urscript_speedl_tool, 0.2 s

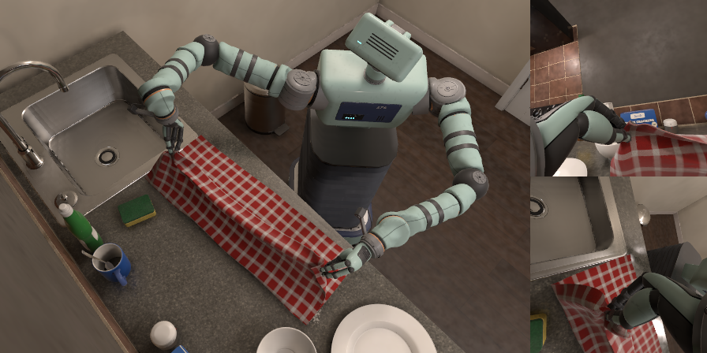R -247 1021 701, -8 79 -60, 40 58 71, 0, tips 12 28 105, 18 38 104, 5 39 106. L 170 1014 342, -83 53 -17, 22 59 78, 0, tips 12 -32 106, 18 -44 106, 4 -43 108. Camera 1159, 2 86 51, 100 -2 0

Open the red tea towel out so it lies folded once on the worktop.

speedl(in_tool([-0.019, 0.084, 0.011, -0.47, -0.02, -0.56]), a=5) # right
rq_move(255) # right
set_thumb([0.000, 0.000, 0.000]) # right
set_index([0.000, 0.000, 0.000]) # right
set_middle([0.000, 0.000, 0.000]) # right
speedl(in_tool([-0.026, 0.091, -0.016, -0.24, -0.03, 0.49]), a=5) # left
rq_move(254) # left
set_thumb([0.000, 0.000, 0.000]) # left
set_index([0.000, 0.000, 0.000]) # left
set_middle([0.000, 0.000, 0.000]) # left
